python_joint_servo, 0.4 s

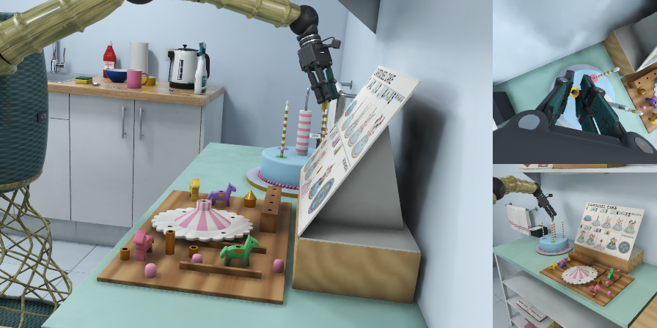R joints 126 -12 25 48 -44 -71 80, 1010 35 1090, 36 -35 -87, -70 -71 -1, 15. Torso joints 534. Base. Camera 852 -1409 1244, -4 97 -25, 100 6 8
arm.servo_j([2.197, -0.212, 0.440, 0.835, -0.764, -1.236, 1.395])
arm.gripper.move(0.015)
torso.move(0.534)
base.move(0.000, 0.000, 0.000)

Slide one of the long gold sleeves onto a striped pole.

arm.servo_j([2.156, -0.213, 0.425, 0.904, -0.799, -1.150, 1.464])
arm.gripper.move(0.000)
